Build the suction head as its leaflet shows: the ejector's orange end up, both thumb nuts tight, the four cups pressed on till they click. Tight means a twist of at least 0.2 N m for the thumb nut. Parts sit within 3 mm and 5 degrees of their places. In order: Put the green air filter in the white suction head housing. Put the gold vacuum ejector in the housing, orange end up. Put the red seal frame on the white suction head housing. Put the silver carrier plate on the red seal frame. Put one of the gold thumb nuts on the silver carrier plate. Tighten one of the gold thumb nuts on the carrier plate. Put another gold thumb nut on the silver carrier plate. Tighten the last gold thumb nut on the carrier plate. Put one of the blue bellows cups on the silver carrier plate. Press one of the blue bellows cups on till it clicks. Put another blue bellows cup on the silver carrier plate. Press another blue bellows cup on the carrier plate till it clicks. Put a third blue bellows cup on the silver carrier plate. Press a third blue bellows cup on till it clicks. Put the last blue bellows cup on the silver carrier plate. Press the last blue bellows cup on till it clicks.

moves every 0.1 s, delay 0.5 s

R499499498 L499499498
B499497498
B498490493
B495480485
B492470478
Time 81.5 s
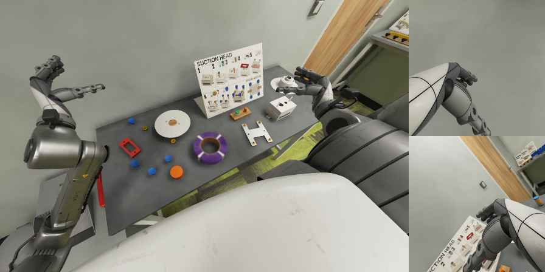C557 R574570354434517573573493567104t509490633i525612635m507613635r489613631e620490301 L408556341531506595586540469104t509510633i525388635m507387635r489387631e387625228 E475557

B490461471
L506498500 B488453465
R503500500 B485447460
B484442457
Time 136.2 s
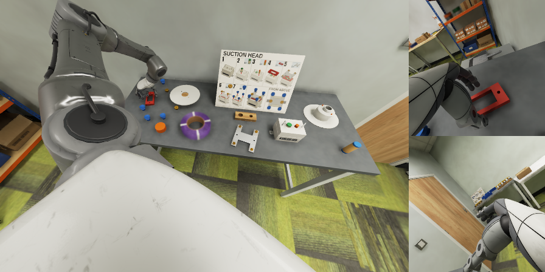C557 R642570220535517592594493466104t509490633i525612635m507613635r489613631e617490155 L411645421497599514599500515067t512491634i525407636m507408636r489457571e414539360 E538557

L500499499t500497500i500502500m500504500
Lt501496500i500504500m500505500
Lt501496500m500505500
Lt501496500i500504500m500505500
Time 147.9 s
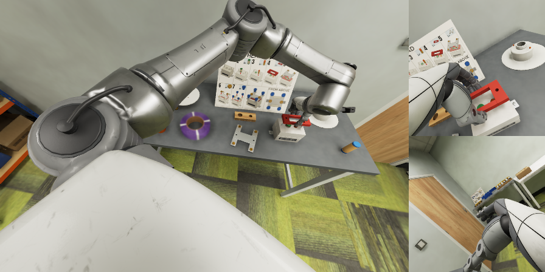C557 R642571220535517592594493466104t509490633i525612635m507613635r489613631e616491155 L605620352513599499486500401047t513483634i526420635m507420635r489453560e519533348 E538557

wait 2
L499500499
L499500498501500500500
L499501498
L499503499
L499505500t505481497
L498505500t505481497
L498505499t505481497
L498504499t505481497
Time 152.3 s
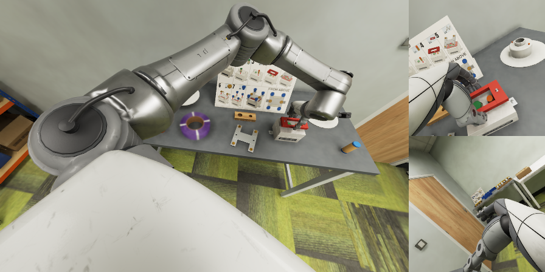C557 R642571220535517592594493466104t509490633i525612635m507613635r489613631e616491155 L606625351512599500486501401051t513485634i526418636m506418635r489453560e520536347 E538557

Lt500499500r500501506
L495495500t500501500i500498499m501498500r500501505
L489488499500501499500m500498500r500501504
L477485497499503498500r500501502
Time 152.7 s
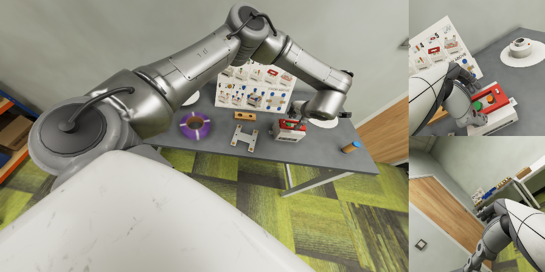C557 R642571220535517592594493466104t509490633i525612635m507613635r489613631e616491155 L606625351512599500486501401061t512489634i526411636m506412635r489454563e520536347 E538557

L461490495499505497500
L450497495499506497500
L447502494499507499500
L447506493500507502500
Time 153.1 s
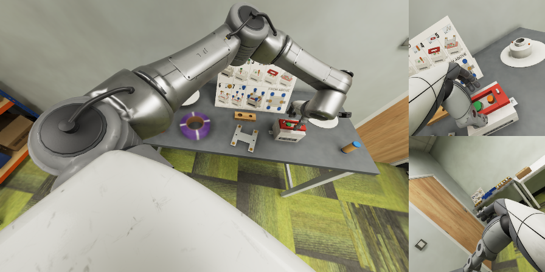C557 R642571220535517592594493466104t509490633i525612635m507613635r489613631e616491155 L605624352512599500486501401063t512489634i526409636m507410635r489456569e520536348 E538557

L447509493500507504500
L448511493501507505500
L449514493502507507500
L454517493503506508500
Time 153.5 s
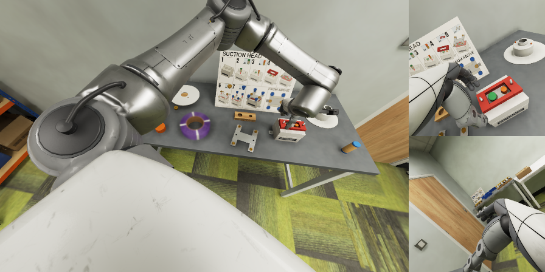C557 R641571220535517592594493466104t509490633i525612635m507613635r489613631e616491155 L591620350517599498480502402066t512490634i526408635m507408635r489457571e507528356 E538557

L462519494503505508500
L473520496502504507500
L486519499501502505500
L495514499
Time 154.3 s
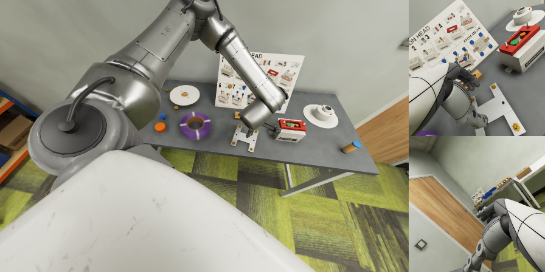C557 R642571220535517592594493466104t509490633i525612635m507613635r489613631e616491155 L553631345503600501462502408066t512490634i526408635m507408635r489457571e490527364 E538557

L499518501501501500500
L499524501
L498525501
L498520500
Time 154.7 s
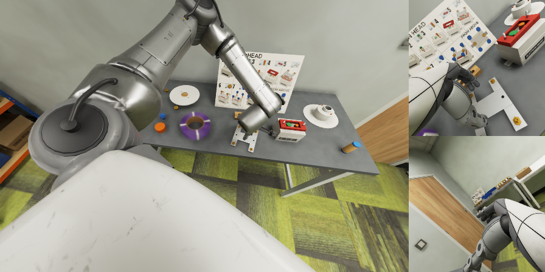C557 R642571220535517592594493466104t509490633i525612635m507613635r489613631e616491155 L552635345501600501461501408066t512490634i526408635m507408635r489457571e490530364 E538557

L498514499
L499507500
hold
hold
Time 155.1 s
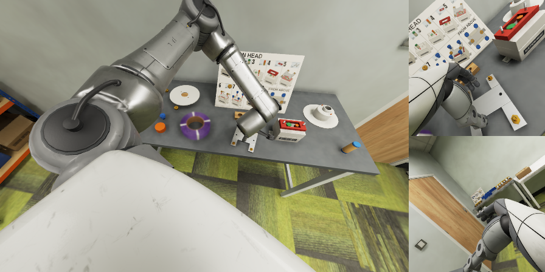C557 R642571220535517592594493466104t509490633i525612635m507613635r489613631e616491155 L552643346500600502461502408066t512490634i526408635m507408635r489457571e493537364 E538557

hold
Lt501496500i500505500m500503500
Lt501495500i500506500m500505500
hold
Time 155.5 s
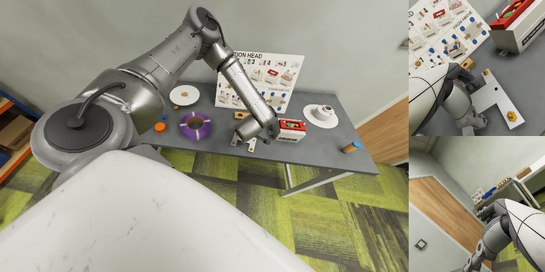C557 R642571220535517592594493466104t509490633i525612635m507613635r489613631e616491155 L552648346501600502460502408066t512490634i526408635m507408635r489457571e493540364 E538557

Lt501495500i500505500m500505500
Lt501494500i500505500m500505500
Lm500505500
Li500504500m500505500
Li500499500m500505500
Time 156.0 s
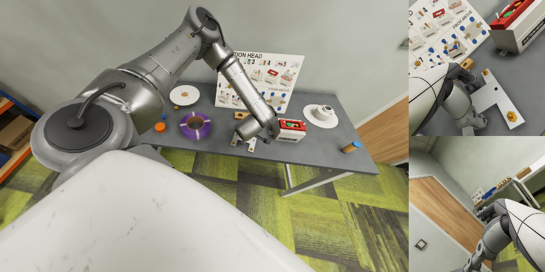C557 R642571220535517592594493466104t509490633i525612635m507613635r489613631e616491155 L552648346500600501460501408063t512490634i526412635m507411635r489457571e493540364 E538557

Lt501494500m500499500
hold
Lt501494500
hold
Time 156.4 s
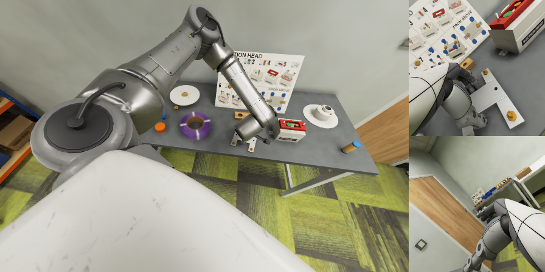C557 R642571221535517592594493466104t509490633i525612635m507613635r489613631e616491155 L552648346500600501460501408056t512489634i526417635m507417635r489457571e493540364 E538557

Lt501494500
Lt501494500
hold
Lt501494500
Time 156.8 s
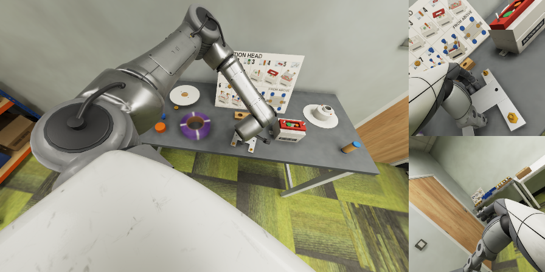C557 R642571221535517592594493466104t509490633i525612635m507613635r489613631e616491155 L552648346500600501460501408055t512488634i526416635m507418635r489457571e493540364 E538557

Lt500495500i500501500m500502500
Lt501487499i499505500m500505499r500500498
Lt501479498i499509499m500509498r500500497
Lt502477497i499509499m500509498r500500497
Lt502478497i500509499m500510498r500500497
Lt501478497r500500497
Lt501478497i499509499r500500497
Lt502477496m499510497r500499497
Lt502477496r500499497
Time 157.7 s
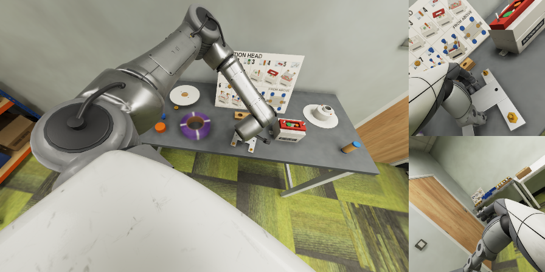C557 R642571221535517592594493466104t509490633i525612635m507613635r489613631e616491155 L552648346500600501460501408048t513484634i525420635m507420635r489457568e493540364 E538557

Lt502477496r500499497
Lt502477496r500499497
L499500501t501478496
L499496501t501478496r500499499
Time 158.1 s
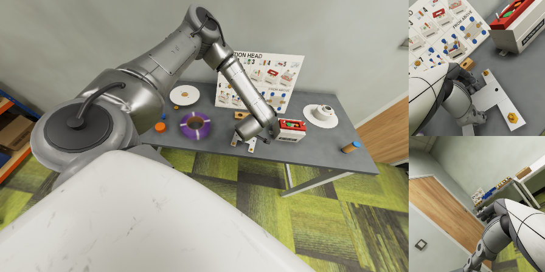C557 R642571221535517592594493466104t509490633i525612635m507613635r489613631e616491155 L552648346500600501461501408047t513484634i525421635m507420635r489457565e493540364 E538557

L499491501t501478496r500498499
L499485500501500500500t501478496
L498484499t501478496
L498486499t501478496
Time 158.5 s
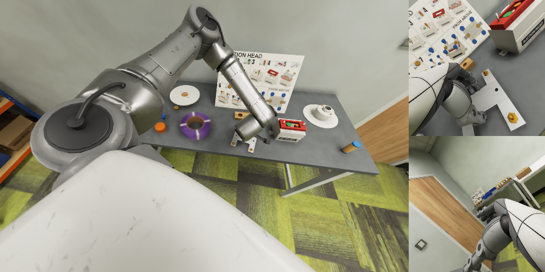C557 R642571221535517592594493466104t509490633i525612635m507613635r489613631e616491155 L552648346500600501460501408047t513484634i525421635m507421635r489455561e493540364 E538557

L499491500t501478496
Lt501478496
L499498500t501478496
Lt501478496
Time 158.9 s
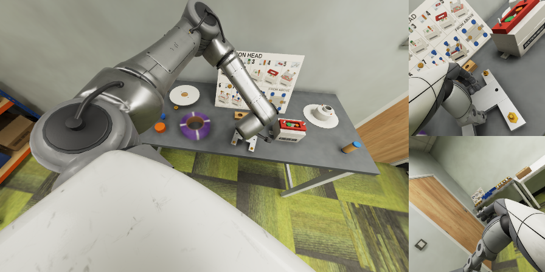C557 R642571220535517592594493466104t509490633i525612635m507613635r489613631e616490155 L552644346500600502460502408047t513483634i525420635m507420635r489453560e492537364 E538557

Lt501478496
L500493500t501478496
L502482500500499499500t501478496
L508470501500497499500t501478496
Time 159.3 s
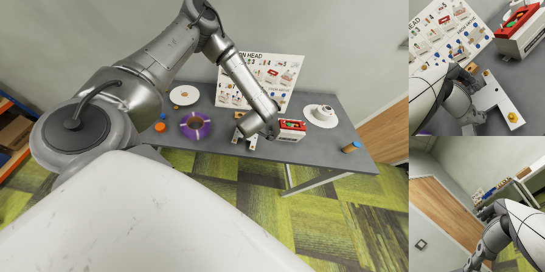C557 R642571220535517592594493466104t509490633i525612635m507613635r489613631e616491155 L552642346500600502460502408047t513483634i525420635m507420635r489453560e492535364 E538557

L517462502500496500500t501478496e506474494
L527460503499495500500t500478496e513474490
L535462504499494500500t500478496e515481490
L541467504500495499500t500478496e519488489
L543473505500495499500t500478496e524493487
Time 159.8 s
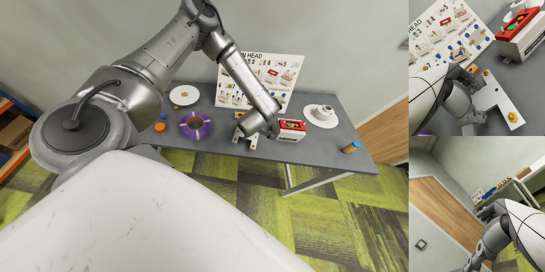C557 R642571220535517592594493466104t509490633i525612635m507613635r489613631e616491155 L553637346501600502462502408047t513483634i525420635m506420635r489453560e492530364 E538557

L546477506500495499500t500478496
L547481506500495499500t500478496
L549486505500495498500t500478496
L549492505500495498500t500478496
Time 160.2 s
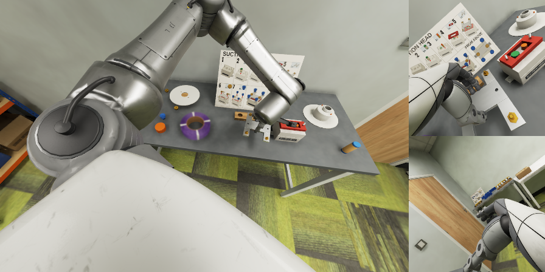C557 R642571220535517592594493466104t509490633i525612635m507613635r489613631e616491155 L566621347501600502469502405047t513483634i525420635m506420635r489453560e498522360 E538557

L544501505500495498500t500478496
L535511505500496498500t500478496
L522517503t500478496
L508517502501499499500t500478496
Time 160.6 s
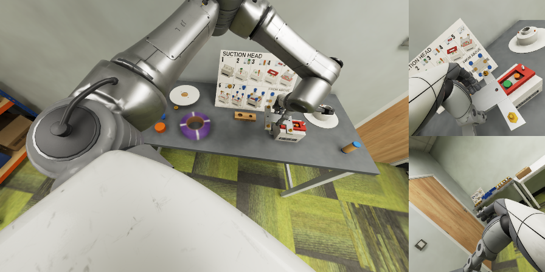C557 R642571220535517592594493466104t509490633i525612635m507613635r489613631e616491155 L587612350501600501477501403047t513483634i525420635m506420635r489453560e510522352 E538557

L499512501501499499500t500478496
L497505500t500478496
L498501499t499478496
L499499499500500499500t499478496
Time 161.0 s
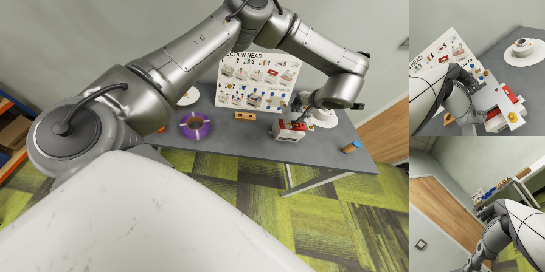C557 R641571220535517592594493466104t509490633i525612635m507613635r489613631e615490155 L605615351502600500483500401047t513483634i525420635m506420635r489453560e522530345 E538557

Lt499478496
Lt499478496
Lt499478496
L498500501t499478496
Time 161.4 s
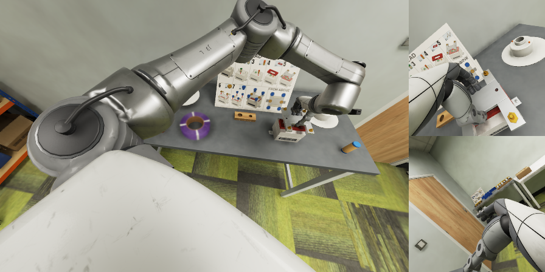C557 R641571220535517592594493466104t509490633i525612635m507613635r489613631e616490155 L606619352502600501484501401047t513483634i525420635m506420635r489453560e523532345 E538557

L499502501t499478496i500509498
L499503500t499478496
L499503500t499478496
L498503500t499478496m500509498
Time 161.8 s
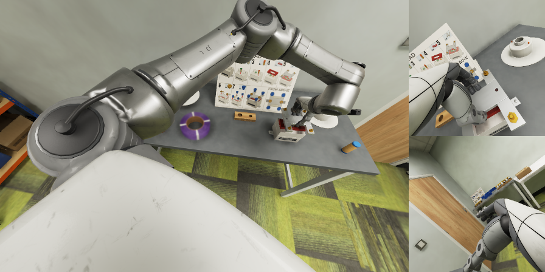C557 R641571220535517592594493466104t509490633i525612635m507613635r489613631e616491155 L606620352503600501484501401047t513483634i525420635m506420635r489453560e523533345 E538557

L498504500t499478496
L498506500t499478496
L499504500t499478496m500510497
L499504499t499478496
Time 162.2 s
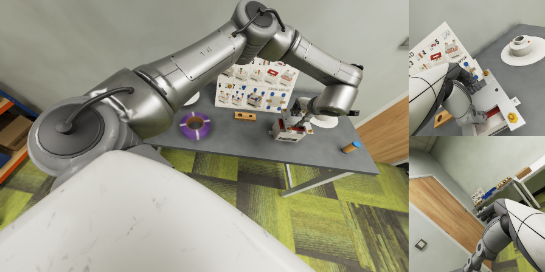C557 R642571220535517592594493466104t509490633i525612635m507613635r489613631e616491155 L606621352503600501484501401047t513483634i526420635m507420635r489453560e523534344 E538557

L498504499t499478496
L498505499t499478496
L499506500t499478496
L499498500t499478496
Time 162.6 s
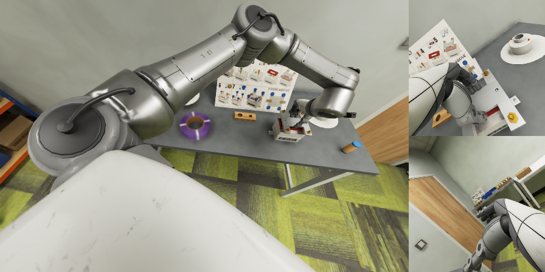C557 R642571220535517592594493466104t509490633i525612635m507613635r489613631e616491155 L606624352503600501484501401047t513483634i526420635m507420635r489453560e523535344 E538557

Lt499478496
Lt499478496
Lt499478496
Lt499478496
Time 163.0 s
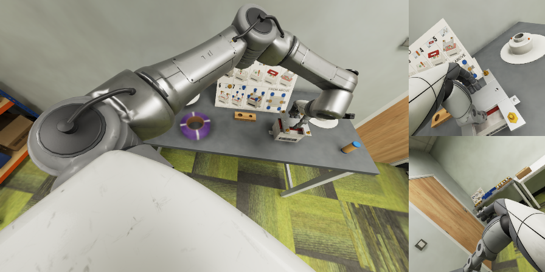C557 R642571221535517592594493466104t509490633i525612635m507613635r489613631e616491155 L607625352503600501484502401047t513483634i526420635m507420635r489453560e524536345 E538557

Lt499478496
L499500500t499478496
L498502500t499478496
L498504499t499478496
L499506500t499478496
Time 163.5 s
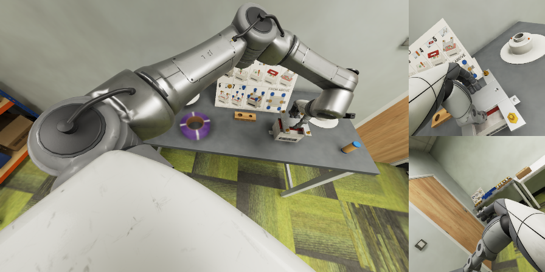C557 R642571220535517592594493466104t509490633i525612635m507613635r489613631e616491155 L606624352503600501484501401047t513483634i526420635m507420635r489453560e524536344 E538557

L499507500t499478496
L498498500t499478496m499509498
Lt499478496
Lt499478496
Lt499478496
Lt499478496
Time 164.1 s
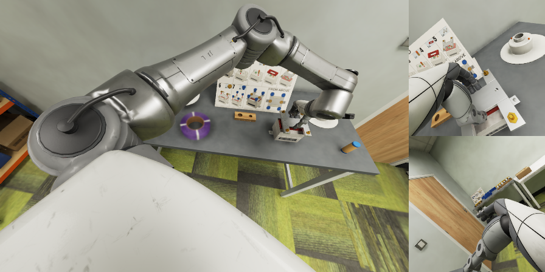C557 R642571221535517592594493466104t509490633i525612635m507613635r489613631e616491156 L607625352503600501484501401047t513483634i526421635m507420635r489453560e524537345 E538557

Lt499478496
L499496500t499478496
L499492500t499478496
L499489500t499478496
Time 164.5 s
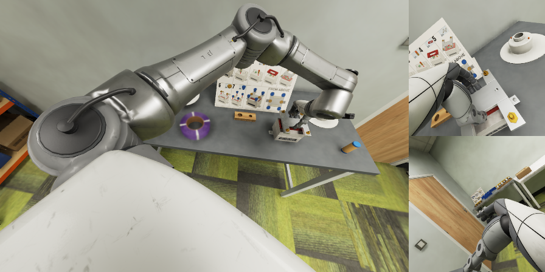C557 R642571220535517592594493466104t509490633i525612635m507613635r489613631e615490155 L606625352503600501484501401047t513483634i526420635m507420635r489453560e523536344 E538557

L498490499t499478496
L498492500t499478496
L499495500t499478496
L499497500t499478496
